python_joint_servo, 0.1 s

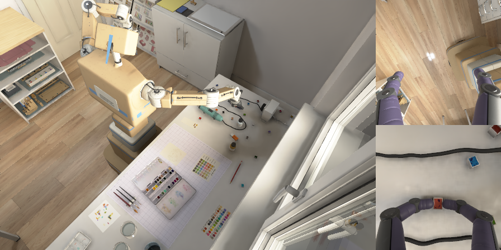R joints 96 56 -124 57 -38 14 -169, 531 -564 3, 42 1 -91, 1 -100 0, 13, tips 0 -16 130, 0 14 131. L joints 131 40 -112 112 -83 28 -132, 370 291 192, 0 0 -100, -34 -94 0, 126, tips 0 75 146, 0 -74 147. Torso joints 397. Base. Camera -565 -926 1406, 45 32 -84, 61 -79 2
right.servo_j([1.683, 0.981, -2.164, 1.002, -0.659, 0.253, -2.943])
right.gripper.move(0.013)
right.move_thumb(0.000, -0.016, 0.130)
right.move_index(0.000, 0.014, 0.131)
left.servo_j([2.293, 0.700, -1.956, 1.951, -1.447, 0.481, -2.308])
left.gripper.move(0.126)
left.move_thumb(0.000, 0.075, 0.146)
left.move_index(0.000, -0.074, 0.147)
torso.move(0.397)
base.move(0.000, 0.000, 0.000)

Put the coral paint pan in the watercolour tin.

right.servo_j([1.767, 1.001, -2.169, 1.038, -0.730, 0.249, -2.954])
right.gripper.move(0.011)
right.move_thumb(0.000, -0.015, 0.129)
right.move_index(0.000, 0.012, 0.130)
left.servo_j([2.293, 0.700, -1.956, 1.952, -1.448, 0.481, -2.307])
